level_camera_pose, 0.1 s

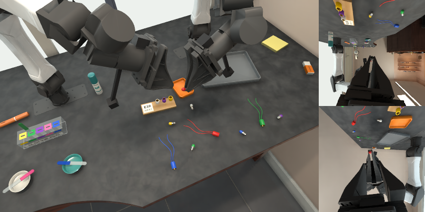R -7 374 337, 82 52 25, -42 24 88, 39. L 57 417 351, -76 49 -43, 40 -18 -90, 8. Camera 574, -5 82 57, 100 6 0
R498594334582552525458524588039 L514604338424549457540482410008

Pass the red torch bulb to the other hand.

R501596334582551525458524587039 L514604338424549457540482410006
